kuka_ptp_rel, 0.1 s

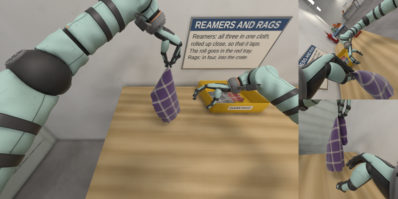R joints 57 69 -28 89 144 -81 16, 528 -228 183, -29 51 -81, 74 65 14, 52, tips 13 7 104, 18 71 105, 3 72 105. L joints 115 26 -54 50 141 -101 2, 550 -73 342, 0 -1 -100, -9 100 -1, 0, tips 12 -31 105, 19 -41 105, 3 -43 102. Torso joints 209. Base. Head 0 30. Camera 174 -2 490, 77 0 -64, 0 -100 0

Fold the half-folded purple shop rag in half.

R: PTP_REL {A1 2.29, A2 -2.68, A3 -1.54, A4 -5.67, A5 2.76, A6 -3.20, A7 0.62}
R: GRIP(51.9)
